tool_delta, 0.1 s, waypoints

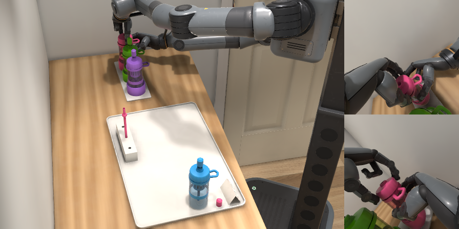R -184 1094 1731, -78 25 -58, -60 0 80, 50, tips 17 12 124, 26 78 125, 6 78 124, -14 43 57. L -187 1034 1727, -1 100 0, 23 0 -97, 55, tips 17 -9 124, 26 -79 125, 6 -81 125, -13 -41 57. Camera 1183, 0 64 77, 100 0 0

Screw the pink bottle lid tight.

R499500500500500500485t503530495i499485498m500484496r500500500 L500499500500501482502t500501500i500498500m500499500r500500500
